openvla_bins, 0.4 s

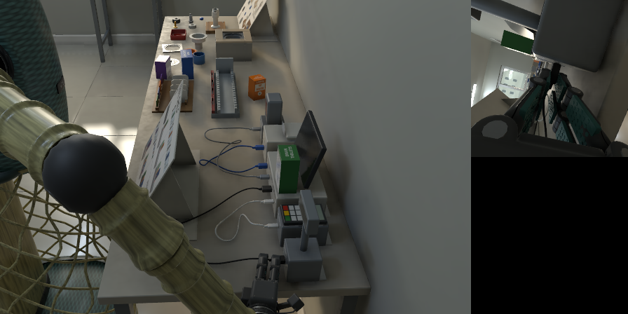R 80 253 1052, 16 -50 85, 0 86 51, 10. Base. Camera 853, 1 -82 -58

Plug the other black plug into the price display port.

128 131 122 128 128 129 58 128 128 128
